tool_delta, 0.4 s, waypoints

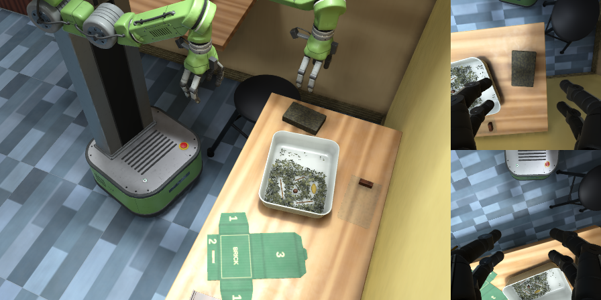R -69 911 910, 0 100 0, 64 0 77, 69, tips 18 -43 147, 18 42 147, -18 42 147, -18 -42 147. L 261 923 979, -1 100 1, 51 0 86, 97, tips 18 57 147, 18 -57 147, -18 -57 147, -18 57 147. Base. Camera 1907, 0 80 60, 100 0 0

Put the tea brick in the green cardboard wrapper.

R497507499500500500501t500500500 L490491500500499503499t500500501i500500500m500500500r500500500
